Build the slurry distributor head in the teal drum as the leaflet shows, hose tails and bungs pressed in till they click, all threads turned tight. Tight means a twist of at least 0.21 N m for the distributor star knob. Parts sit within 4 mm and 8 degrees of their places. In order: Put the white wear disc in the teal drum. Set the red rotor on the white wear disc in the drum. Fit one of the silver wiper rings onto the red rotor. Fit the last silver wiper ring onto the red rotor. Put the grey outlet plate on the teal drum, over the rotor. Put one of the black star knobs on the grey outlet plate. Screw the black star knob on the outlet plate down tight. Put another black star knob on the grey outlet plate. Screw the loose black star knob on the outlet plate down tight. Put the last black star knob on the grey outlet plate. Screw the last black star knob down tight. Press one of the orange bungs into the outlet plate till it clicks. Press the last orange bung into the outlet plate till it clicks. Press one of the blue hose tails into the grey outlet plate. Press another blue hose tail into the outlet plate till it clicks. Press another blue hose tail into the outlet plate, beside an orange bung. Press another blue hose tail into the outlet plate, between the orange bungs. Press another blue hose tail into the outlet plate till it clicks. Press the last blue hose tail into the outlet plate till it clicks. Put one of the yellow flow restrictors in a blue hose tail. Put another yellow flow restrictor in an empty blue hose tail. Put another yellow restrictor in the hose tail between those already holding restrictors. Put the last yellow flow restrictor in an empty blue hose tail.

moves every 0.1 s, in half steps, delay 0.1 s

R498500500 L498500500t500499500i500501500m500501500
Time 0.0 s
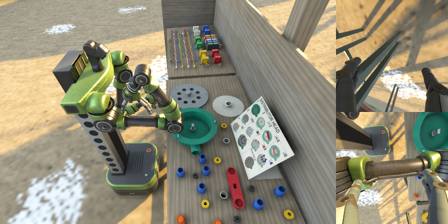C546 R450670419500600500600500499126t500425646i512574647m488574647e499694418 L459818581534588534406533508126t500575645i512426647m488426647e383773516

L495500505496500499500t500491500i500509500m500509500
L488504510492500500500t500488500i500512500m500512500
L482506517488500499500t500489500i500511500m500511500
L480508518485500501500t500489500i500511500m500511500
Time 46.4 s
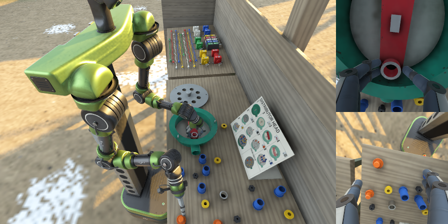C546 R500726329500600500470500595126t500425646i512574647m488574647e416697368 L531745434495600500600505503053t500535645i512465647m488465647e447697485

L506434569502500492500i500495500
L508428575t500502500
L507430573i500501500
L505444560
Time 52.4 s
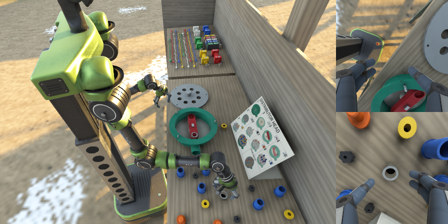C546 R560751343500600500427500569069t500456646i512542646m488542646e462699368 L478729495500600500585500552070t500544645i512456647m488458647e381694472

R498542491t500512500i500488500m500488500
R497538495t500512500i500488500m500488500
R498526500t500512500i500488500m500488500
Rt500505499i500497500m500497500
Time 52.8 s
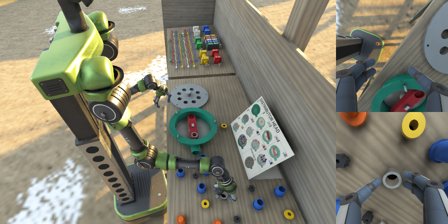C546 R560758342500600500427500569042t500470646i512529647m488529647e462699368 L478729494500600500585500552070t500544645i512456647m488458647e381694472

Rt500517494i500488497m500488497
Rt500530486i500478492m500477492
Rt500539479i500469487m500468487
Rt500536481m500468487
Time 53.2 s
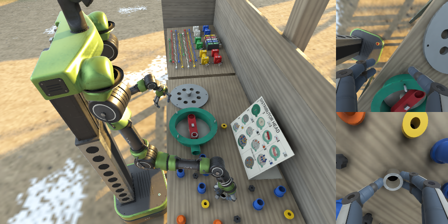C546 R560759342500600500427500569032t500476644i512525646m488526646e463699368 L478729494500600500585500552070t500544645i512456647m488458647e381694472

Ri500468487m500467486
Rt500535482i500468486
R498486500
R498464500
R495438515502496500500
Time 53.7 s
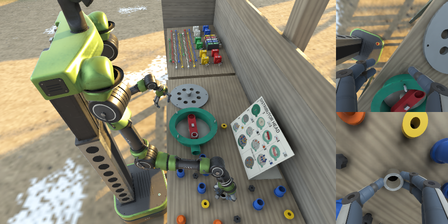C546 R560758342500600500427500569031t500477643i512525646m488526646e462699368 L478729494500600500585500552070t500544645i512456647m488458647e381694472

R488414545502488500500
R480410584502482500500
R472422619502476500500
R467440644502474502500
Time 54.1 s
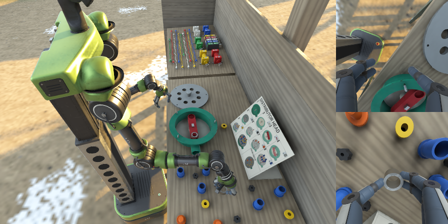C546 R559748347500600501424499565031t500477643i512525646m488526646e461700369 L478729494500600500585500552070t500544645i512456647m488458647e381694472

R464454658502474502500
R463460662503474503500
R461464663503474503500
R462464664503474503500
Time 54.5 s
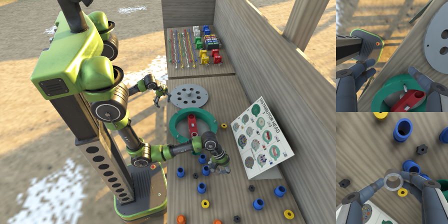C546 R553738375499600501415498552031t500477643i512525646m488526646e455700373 L478729495500600500585500552070t500544645i512456647m488458647e381694472

R462466666503474503500
R462468666503474503500
R462474666502474502500
R462478668502474502500
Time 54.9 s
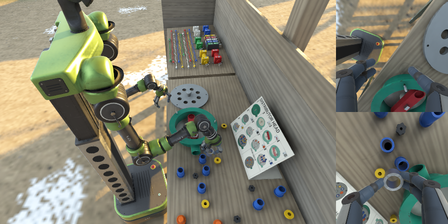C546 R547733401497600501408497539031t500477643i512525646m488526646e456700376 L478729495500600500585500552070t500544645i512456647m488458647e381694472

R460486667502474502500
R462490668502474500500
R462494668502474500500t500534483i500467486m500466485
R462496668502474500500
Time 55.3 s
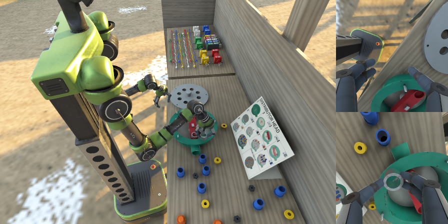C546 R541731428496600501403496525031t500477643i512525646m488526646e461699383 L478729495500600500585500552070t500544645i512456647m488458647e381694472

R460496667502474500500
R460498667502474500500
R460500665502474500500
R463508654502476500500
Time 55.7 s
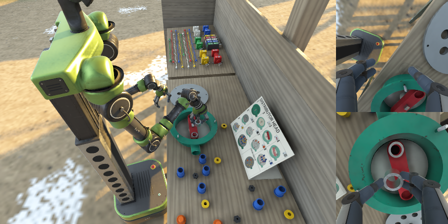C546 R536731451496600500401496513031t500476643i512525646m488525646e464696392 L478729495500600500585500552070t500544645i512456647m488458647e381694472

R469522634502478500500
R476534599502484500500
R486544556502488500500
R493540525
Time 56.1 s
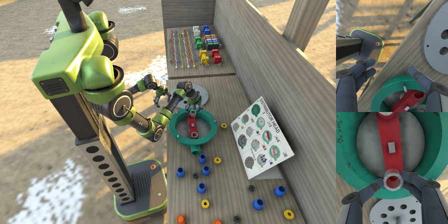C546 R530735476496600499400496500031t500476643i512525646m488525646e468691405 L478729495500600500585500552070t500544645i512456647m488458647e381694472

R497526505
hold
hold
hold
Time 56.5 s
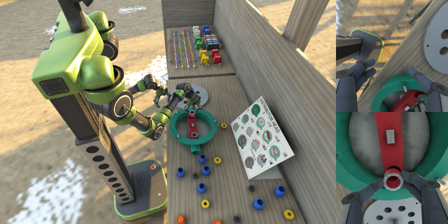C546 R530740477496600500400496497031t500476643i512525646m488525646e468691405 L478729495500600500585500552070t500544645i512456647m488458647e381694472

hold
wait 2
R499498496
hold
R499498496t500534484i500467485m500466484
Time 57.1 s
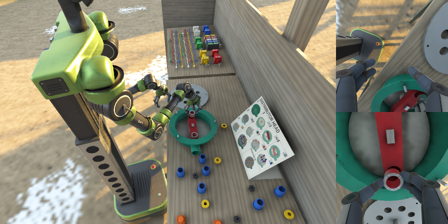C546 R530740477496600500400496497031t500476643i512525646m488525646e467692405 L478729495500600500585500552070t500544645i512456647m488458647e381694472

hold
hold
R498500498
R497504495
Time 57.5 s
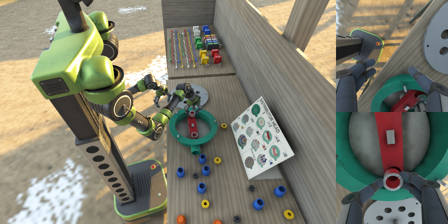C546 R530740477496600500400496497031t500476644i512524646m488525646e467692405 L478729495500600500585500552070t500544645i512456647m488458647e381694472

R493508494
R491510494
R493512494
R497512497
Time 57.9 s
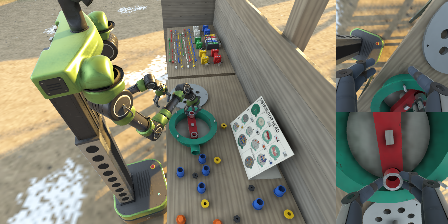C546 R529742476496600500400496497031t500476644i512524646m488525646e467692404 L478729495500600500585500552070t500544645i512456647m488458647e381694472

R498512498
R498512498
R498512498
R498516498
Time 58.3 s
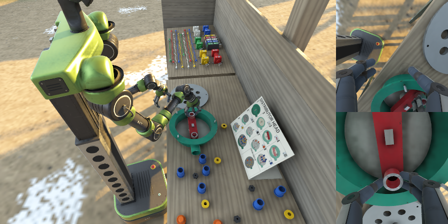C546 R529743477496600500400496498031t500476644i512524646m488525646e467692404 L478729495500600500585500552070t500544645i512456647m488458647e381694472

R498520498500500502500
hold
R499496496
R499494496500500500500
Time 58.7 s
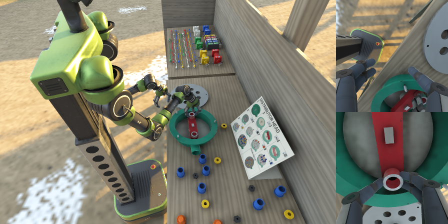C546 R529744477496600500400496498031t500476644i512524645m488525646e467692404 L478729495500600500585500552070t500544645i512456647m488458647e381694472

R499496496
hold
hold
hold
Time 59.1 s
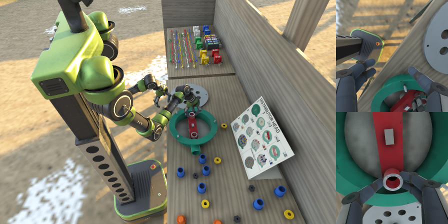C546 R529743477496600500400496498031t500476644i512524645m488525646e467692404 L478729495500600500585500552070t500544645i512456647m488458647e381694472

hold
R498488498500500502500
R498476498
R498474498
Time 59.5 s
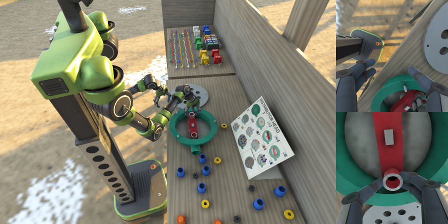C546 R529742476495600500400495498031t500476644i512524645m488525646e467692404 L478729495500600500585500552070t500544645i512456647m488458647e381694472

hold
hold
hold
hold
